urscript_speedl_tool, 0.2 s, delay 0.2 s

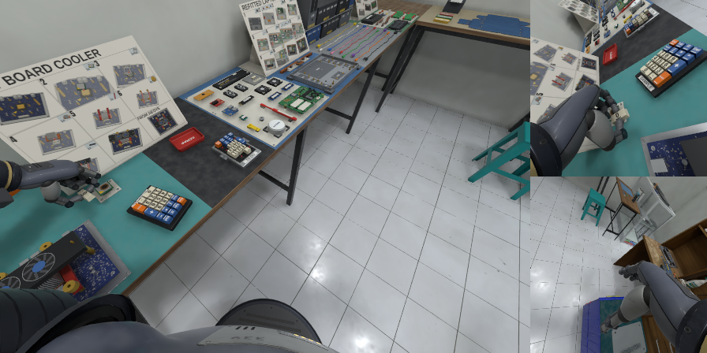R 701 329 -127, 0 100 0, 92 0 39, 96, tips 15 -12 123, 21 106 124, 4 106 125, -13 107 122, -28 104 102. L -444 428 277, -1 100 0, -45 -1 -89, 5, tips 18 -32 106, 18 -60 108, 6 -44 65, -10 -42 58, -22 -41 52. Base. Camera 1337, 0 78 62, 100 0 0

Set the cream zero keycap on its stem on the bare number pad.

speedl(in_tool([0.000, 0.000, 0.000, 0.00, 0.00, 0.00]), a=5) # right
rq_move(0) # right
set_thumb([0.000, 0.000, 0.000]) # right
set_index([0.000, 0.000, 0.000]) # right
set_middle([0.000, 0.000, 0.000]) # right
set_ring([0.000, 0.000, 0.000]) # right
set_little([0.000, 0.000, 0.000]) # right
speedl(in_tool([0.201, -0.138, -0.001, -0.01, 0.02, -0.81]), a=5) # left
rq_move(255) # left
set_thumb([0.000, 0.000, 0.000]) # left
set_index([0.000, 0.000, 0.000]) # left
set_middle([0.000, 0.000, 0.000]) # left
set_ring([0.000, 0.000, 0.000]) # left
set_little([0.000, 0.000, 0.000]) # left
set_base([0.000, 0.000, 0.00])
